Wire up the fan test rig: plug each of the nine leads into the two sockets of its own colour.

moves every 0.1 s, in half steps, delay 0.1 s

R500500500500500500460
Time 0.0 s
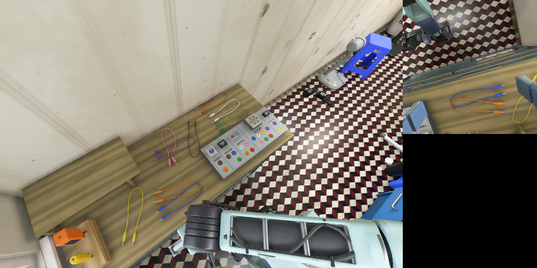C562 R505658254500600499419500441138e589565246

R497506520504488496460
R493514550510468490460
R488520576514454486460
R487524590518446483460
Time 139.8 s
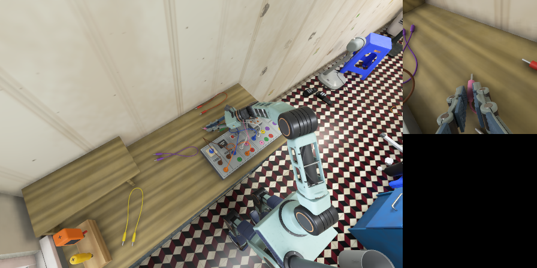C562 R521731387423563495495501600013e582622331

hold
R502496500502500498500
R512466496504498494500e495472472
R524430489508492486500
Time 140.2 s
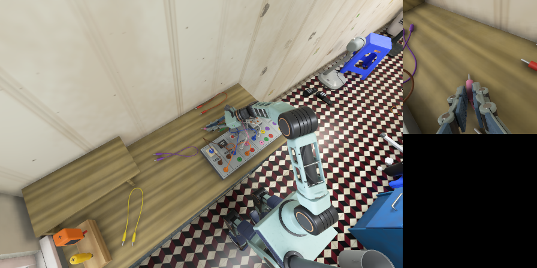C562 R521731388423564496495500600011e582621331

R542406483515484472500
R555398478521478459500
R561394474525476453500
R565398472525476451500
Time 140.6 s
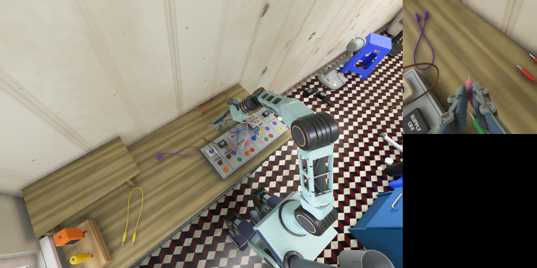C562 R529713384437578496483491598011e583607315

R571404470525474449500
R579412468525474449500
R589424463527474449500
R597444459525474449500
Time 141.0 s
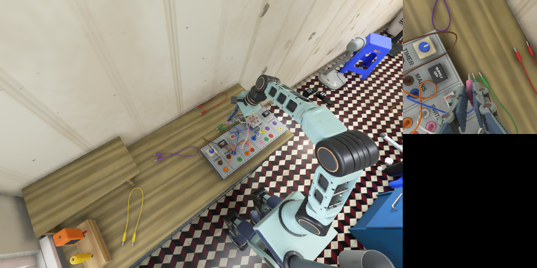C562 R546690377473596507457482588011e588595294

R605466455525474449500
R611488453527474447500
R613508453527474447500
R605526457525476449500
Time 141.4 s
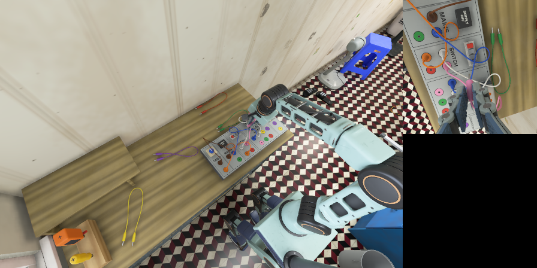C562 R569684367506597525434485574011e603588277

R589550463523476451500
R565570470523478457500
R537590479521482463500
R522600487515484470500
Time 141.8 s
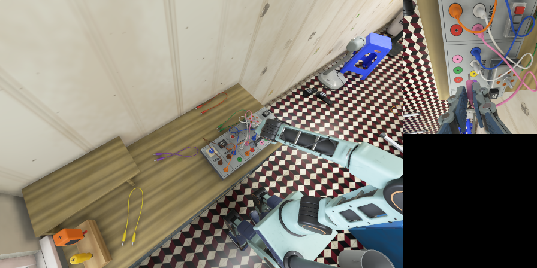C562 R587696359531584545420497560011e613588271

R514584502507490482500
R510556510502496494500
R508528508
hold
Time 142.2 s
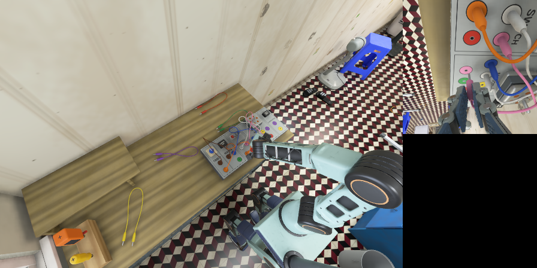C562 R590712360538577552416504555011e596590278

hold
hold
R502500500
R504502498498500496500
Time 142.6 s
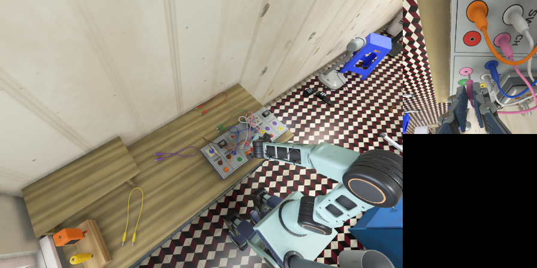C562 R590713360537577552416504555011e595590278

R504504498494500492500
R502506500
R500506500
R502506500
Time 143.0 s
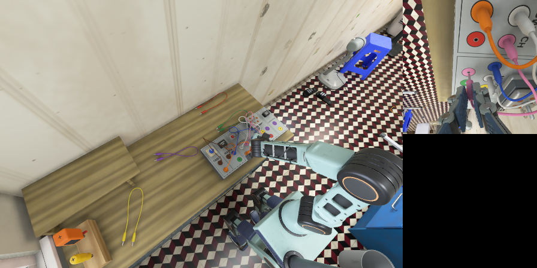C562 R591714360540577549417509554011e593590279

R500506500
R500508500
R500508500
hold
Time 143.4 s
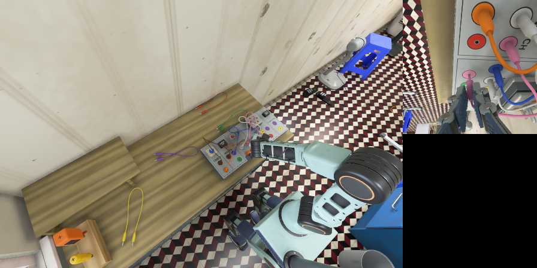C562 R591715360540577549417508554011e592591280

R500500500
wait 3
R500504500
R500508500
R500510500
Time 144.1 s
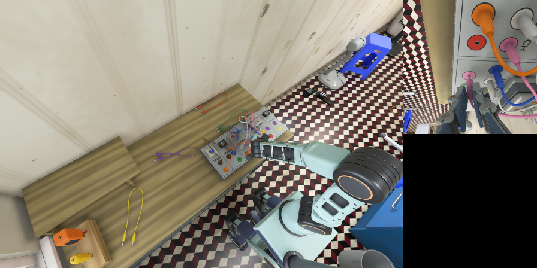C562 R591715360540577549417508554011e591591280

R500512500
R500512500
R500512498
R500516498
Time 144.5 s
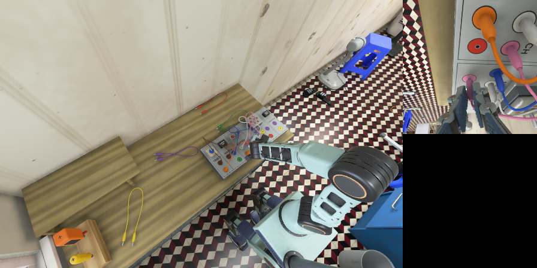C562 R591717360540577550417508555011e589592281

R498518498
R498518498
R500518498
R500522498
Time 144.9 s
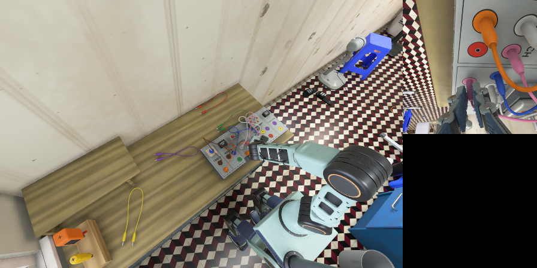C562 R591719360541576550417508555011e587592282

R500502502498500500500
R500502500
hold
hold
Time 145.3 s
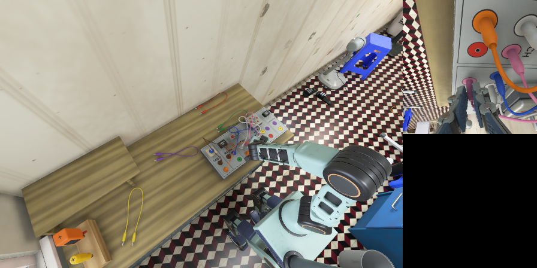C562 R591719360541576551417508555011e587592282

hold
hold
R500502498498500502510
R500502498498500502509
hold
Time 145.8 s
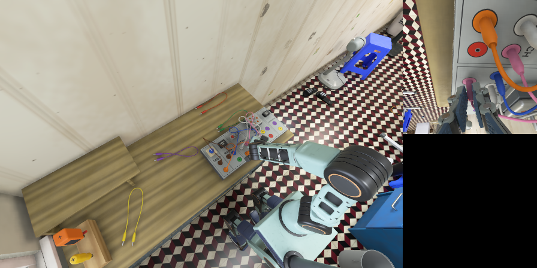C562 R591719360540576550417508555011e587592282

R498502498498500500500
hold
R500500500
R500496498
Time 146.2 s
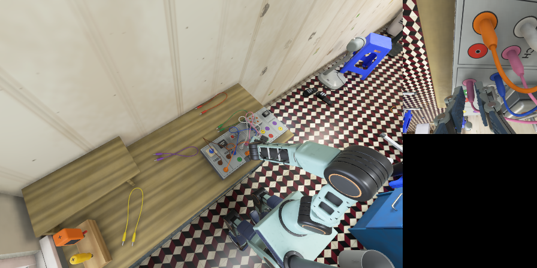C562 R590719359540577550417508555020e588592282

R490472488
R475442477498500502500
R463416475492504510500
R455406481487510518500
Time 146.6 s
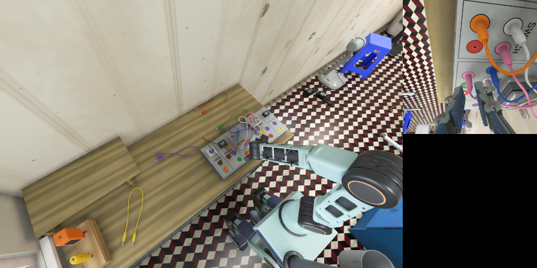C562 R587710356539578549417507555020e595590278

R448412487481512525500
R444426494475510529500
R428446498469512531500
R406458499465514535500
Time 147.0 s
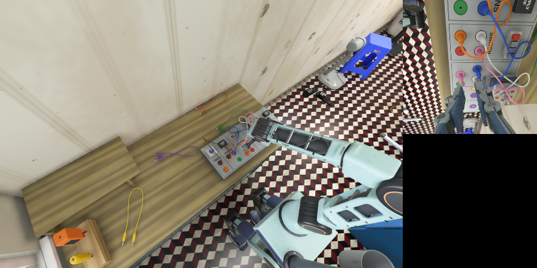C562 R575692353525591532420501560020e609588272

R388474499463516537500
R380484497465516537500
R374492496475516527500
R374498492486516516500
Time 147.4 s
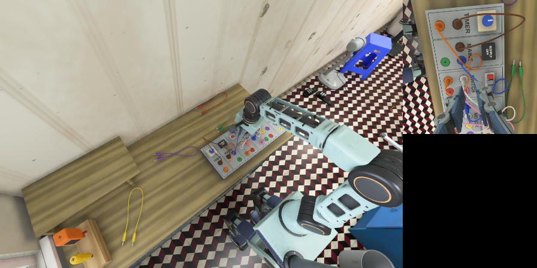C562 R550686352503600505428498570020e598589278

R374502488494516508500
R378502489496518508500
R378502489492518516500
R378502489489516528500
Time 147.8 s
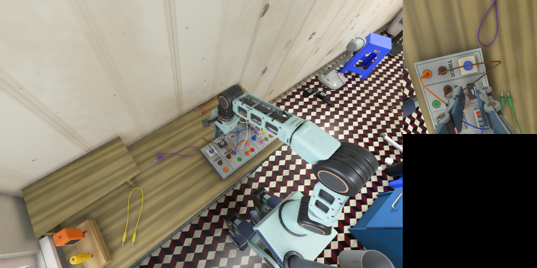C562 R523686350496600499438498578020e583594284

R378508491485516538500
R380518491481516545500
R388532493477516545500
R398546495477516543500
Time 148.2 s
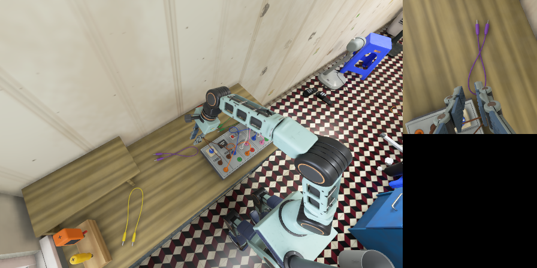C562 R496689347469594488449494586020e575599290

R416562496479514541500
R434576498481512537500
R446588498483512532500e475538553
R450598497483512526500
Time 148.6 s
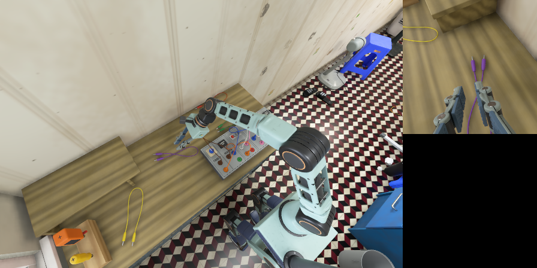C562 R479703345443579478459496591020e570605300

R462586497487510518500
R478566499492508510500
R490540498
hold
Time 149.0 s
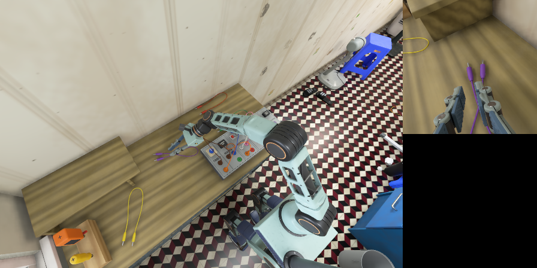C562 R471720345433570475465500594020e564615311

hold
hold
R476508493
R452518483
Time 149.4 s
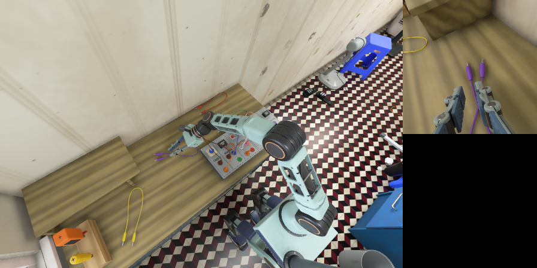C562 R471721345433570476466500594020e564615311

R439522478500502500500
R441520480
R445520480
R454522485500502500500
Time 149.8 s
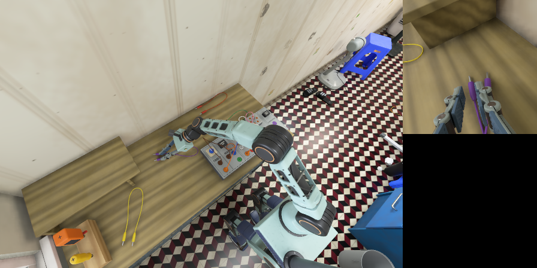C562 R458725340433570476466500594020e558621311

R468522489
R484518494
R502510500
R516502506
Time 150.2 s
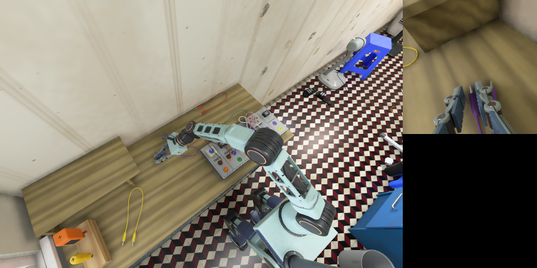C562 R452729338433570476467500594020e553625311

R524500509
R524500507
R514504506
R504510502
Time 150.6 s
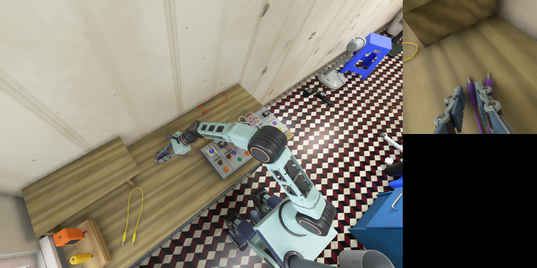C562 R457730339432570477467500594020e555624312

R500512500
R500508500
R500506500
hold
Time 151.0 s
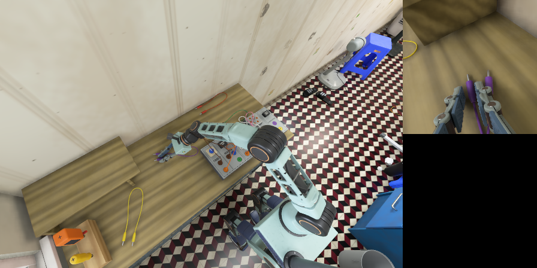C562 R457731339432570476467500594020e555625313

hold
hold
R500506500502500500480
hold
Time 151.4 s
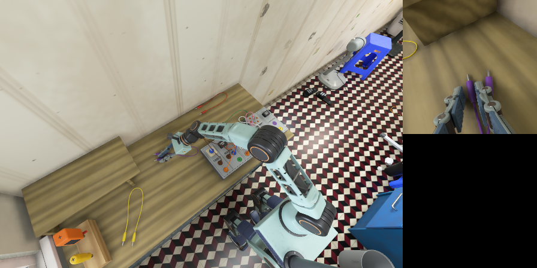C562 R457731339432569476467500594020e555625313

hold
hold
hold
hold
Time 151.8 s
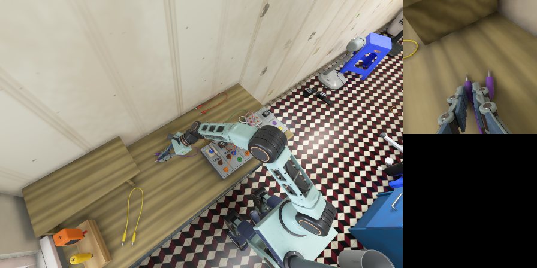C562 R457731339432569476467500594011e555624313

R504488510
R511462520504498500500
R525438535510494500500
R544430559520490499500
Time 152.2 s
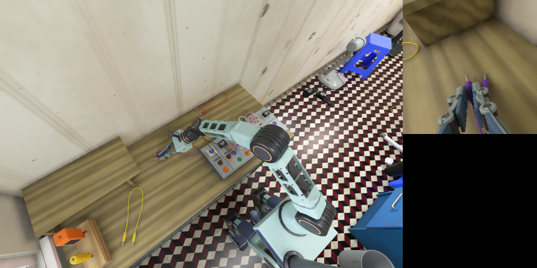C562 R458726342432570477466497594011e557622312

R554428577526486501500e532464489
R556432578528484501500e530472493
R554432579530484499500
R556434578528484497500
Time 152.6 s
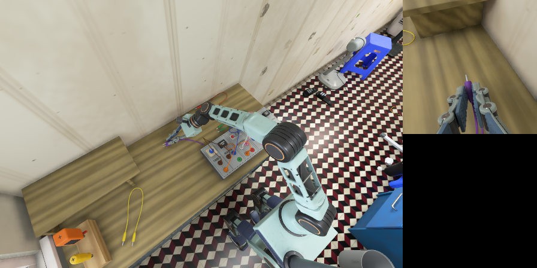C562 R470710358434573485456478587011e564615310

R556434578528484497500
R556432580528484497500
R556434578528484497500
R556436578528484497500
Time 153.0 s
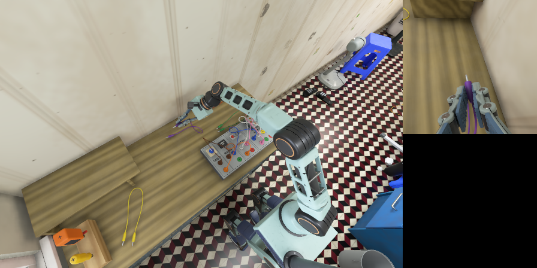C562 R482695376436577493446462575011e570611311

R560436578528484497500
R566436578528484497500
R572442574528482495500
R580448570528482495500
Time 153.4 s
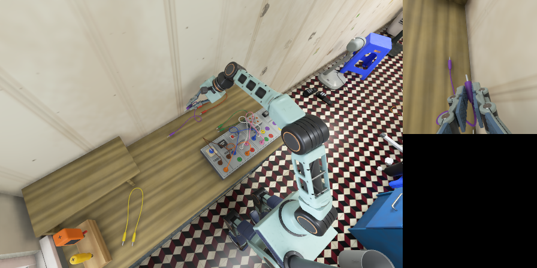C562 R496681393438579502436449557011e576609313

R586454566528482495500
R592458561528484493500
R596462557528484491500
R598464555528482491500
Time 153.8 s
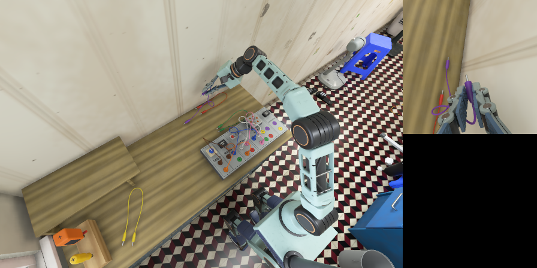C562 R515671408441580511427442536011e584608316

R602466555528482491500
R599468551526484491500
R599470545526484491500
R601478539524484491500
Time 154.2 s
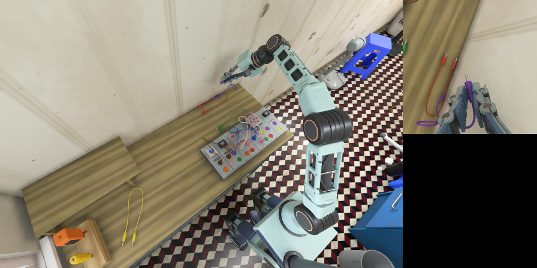C562 R535664418444580519421441516011e592606318

R599488527524484491500e528488495
R598498513522486489500
R596510495522486489500
R596520481522486489500
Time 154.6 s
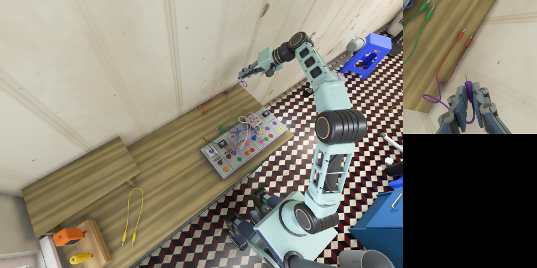C562 R560662425447580528416446494011e599604318

R595530467522484487500
R593538453522484487500
R590548445524484485500
R590550441524484485500
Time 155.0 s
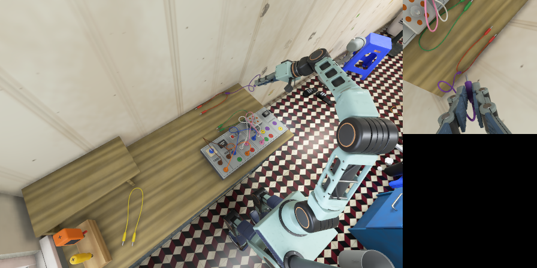C562 R581669417449578536414456475011e607597307

R588552439524482483500
R588552441524482483500
R584554442522484483500
R586556442522484483500
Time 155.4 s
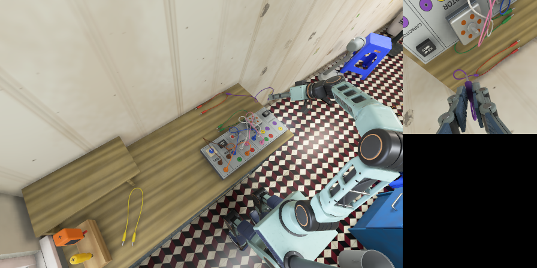C562 R601680404453576545414472457011e613592295

R583562446522484483500
R577572450521484481500
R559584460520484483500
R535592475516488486500
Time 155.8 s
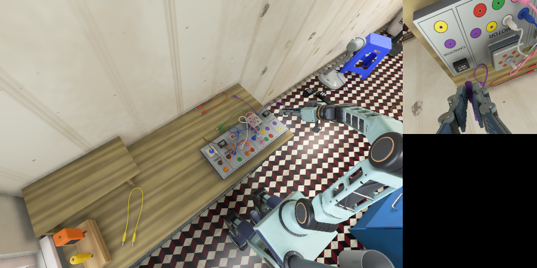C562 R617693393456573552417489446011e617591291

R514588494512492490500
R496568508506496494500
R490542510
R494516506
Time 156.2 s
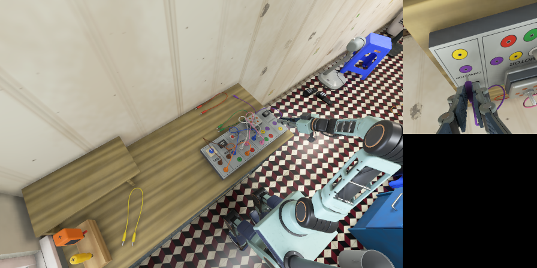C562 R621711391458571556420500440011e621595302

hold
hold
hold
hold
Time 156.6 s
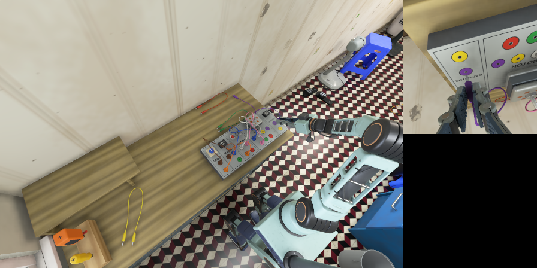C562 R620713392458572556420500440011e621595303

hold
R498502502
R496506506
R496508506
R498508502
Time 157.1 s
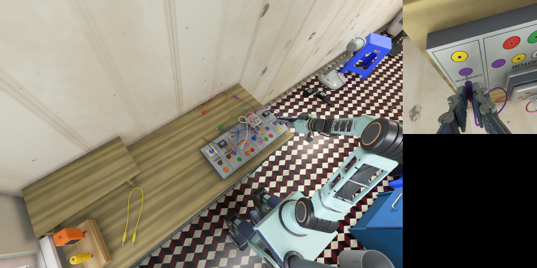C562 R620714392458572556420500440011e621596304

R500508500
R500508500
R500508500
R500506498
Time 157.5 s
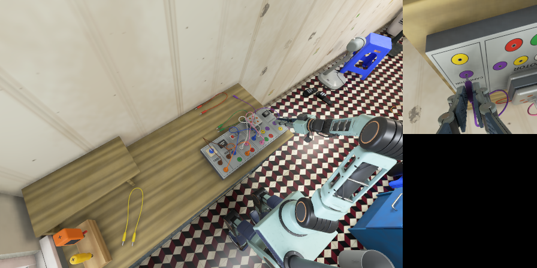C562 R619716393458572556420500440011e622596306

R500504500
R500502500
hold
hold
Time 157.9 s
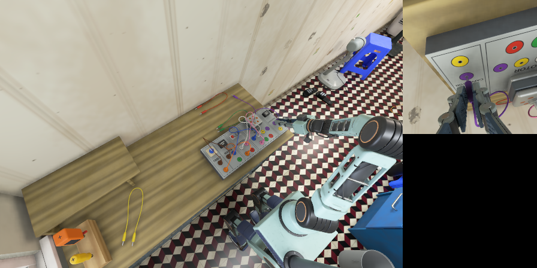C562 R619716393458572556420500440011e622597306

R500502500
R500506500
R500508500
R500510500
R500512500
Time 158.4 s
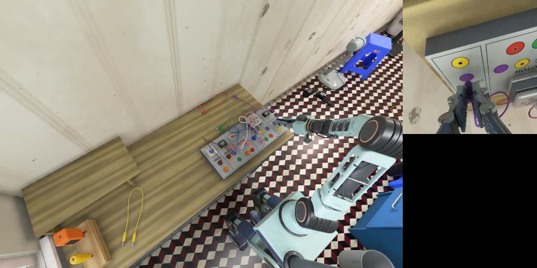C562 R619717393458571556420500440011e622597307

R500514500
R500514500
R500516498
R500518498
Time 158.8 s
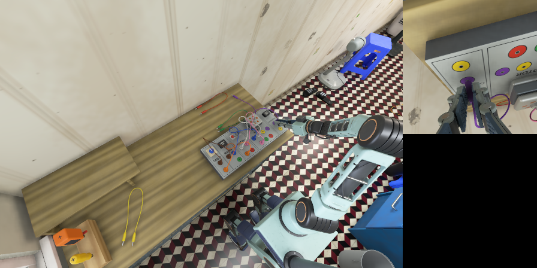C562 R620719393458571556420500440011e623598308

R500520498
R500520498
R500524498
R500528498
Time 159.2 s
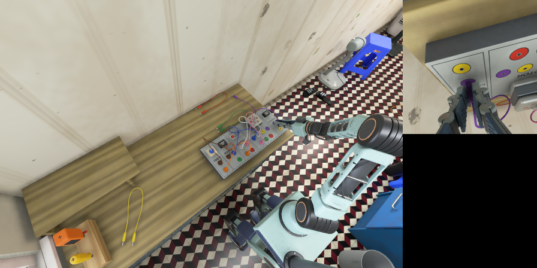C562 R620720393457570557420500440011e623598309

R500502502498500500500
R500502500496500498500
hold
hold
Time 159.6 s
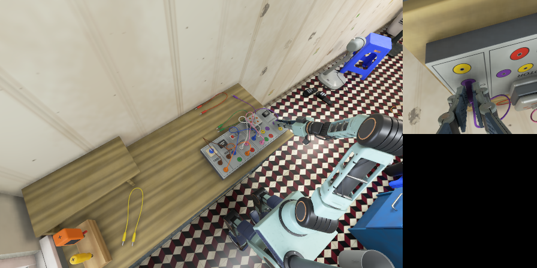C562 R620720393457570557420500440011e623598309

hold
hold
R500502498498500498510
R500502498496500498509
R500502498
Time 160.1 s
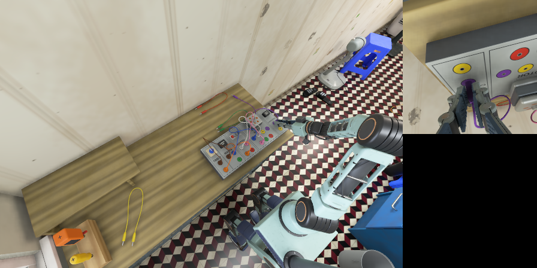C562 R620720393458571557420500440012e623598309

hold
R502498498
R508476488498502500500
R515448478496504502500
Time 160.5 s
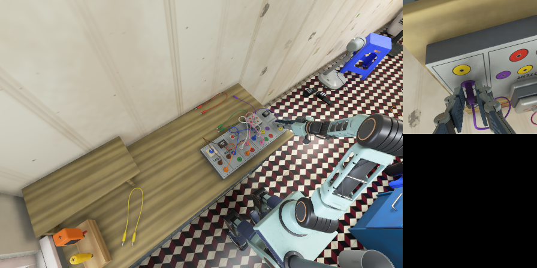C562 R620720392458572556420500440020e623598309

R509432482484514504500
R500432496470526509500
R490438508464530507500
R486446516460534503500
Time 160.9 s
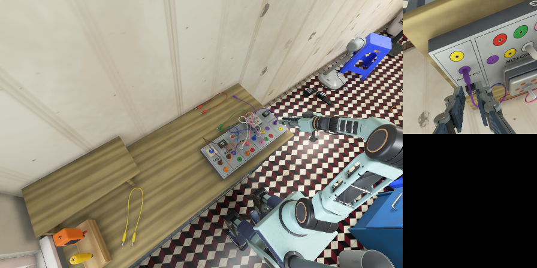C562 R622707389461577551414490449020e619592297

R483456522460536501500
R481460527458538497500
R477460529456542493500e459512539
R471464535458546491500
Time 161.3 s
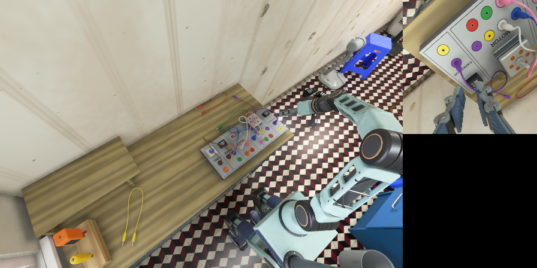C562 R618696393472590534405479478020e613592295

R467470541460550489500
R465476545464554489500
R459482549470554489500
R455488551478558495500
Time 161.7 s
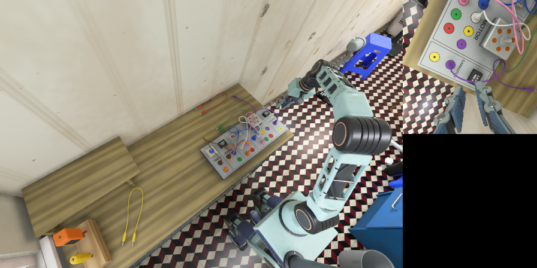C562 R611689402489599512403486519020e602598309

R453494551490562502500
R453498551496564506500
R455504551498562508500
R457512551502562514500
